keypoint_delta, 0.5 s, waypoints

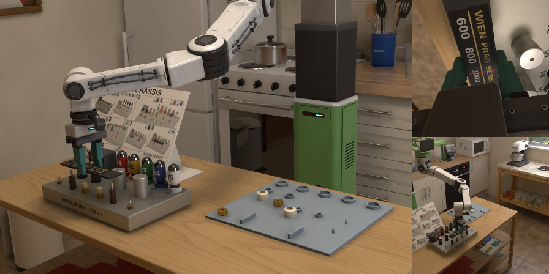R -331 483 1463, 0 100 0, 67 0 74, 43. Base. Camera 608, -1 27 96, 100 5 0

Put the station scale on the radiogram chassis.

R500502499505500507495500495 B500500500
